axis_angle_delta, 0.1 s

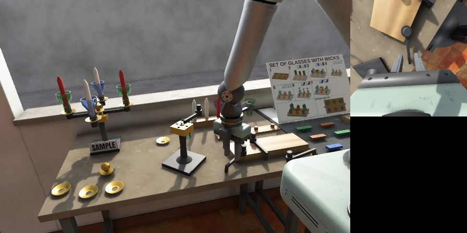R 314 246 60, 3 -6 -100, -86 -51 0, 30. Base. Camera -280 521 488, 91 -14 -40, -19 -98 -7

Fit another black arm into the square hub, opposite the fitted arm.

position: 0.0 0.0 -2.0; rotation: 0.00 0.00 1.00 0.5
